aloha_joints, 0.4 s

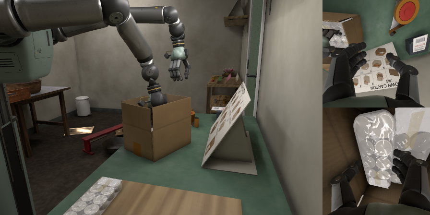R joints 101 0 -129 79 -65 5 45, 592 -79 111, 17 -24 -96, -53 79 -29, 75, tips 0 -46 145, 23 46 147, 0 47 147, -23 47 146. L joints 107 -1 -130 36 -70 44 -14, 732 103 294, 8 -10 -99, 83 56 1, 48, tips 0 34 145, 23 -32 147, 0 -32 147, -23 -32 146. Torso joints 782. Base. Camera 429 -936 427, 17 95 -26, 98 -19 -3
[1.867, -0.024, -2.270, 0.622, -1.222, 0.771, -0.252, 0.38, 0.000, 0.034, 0.145, 0.023, -0.032, 0.147, 0.000, -0.032, 0.147, -0.023, -0.032, 0.146, 1.755, 0.005, -2.252, 1.387, -1.139, 0.084, 0.782, 0.59, 0.000, -0.046, 0.145, 0.023, 0.046, 0.147, 0.000, 0.047, 0.147, -0.023, 0.047, 0.146, 0.782, 0.000, 0.000, 0.000]

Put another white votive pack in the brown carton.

[1.866, -0.027, -2.274, 0.619, -1.221, 0.774, -0.252, 0.38, 0.000, 0.034, 0.145, 0.023, -0.032, 0.147, 0.000, -0.032, 0.147, -0.023, -0.032, 0.146, 1.752, 0.010, -2.255, 1.383, -1.136, 0.082, 0.776, 0.57, 0.000, -0.048, 0.145, 0.023, 0.042, 0.147, 0.000, 0.042, 0.147, -0.023, 0.042, 0.146, 0.782, 0.000, 0.000, 0.000]
